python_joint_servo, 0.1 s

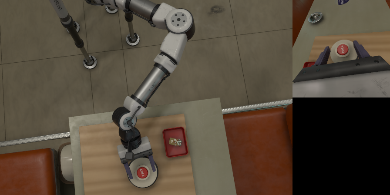R joints -35 104 93 102 129 58 -73, 903 -179 962, 80 -17 -58, -20 -98 1, 74. Torso joints 554. Camera 861 -134 2121, -15 8 -98, 49 87 0
arm.servo_j([-0.611, 1.807, 1.618, 1.779, 2.246, 1.012, -1.269])
arm.gripper.move(0.074)
torso.move(0.554)

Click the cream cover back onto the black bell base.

arm.servo_j([-0.664, 1.864, 1.546, 1.855, 2.173, 1.060, -1.262])
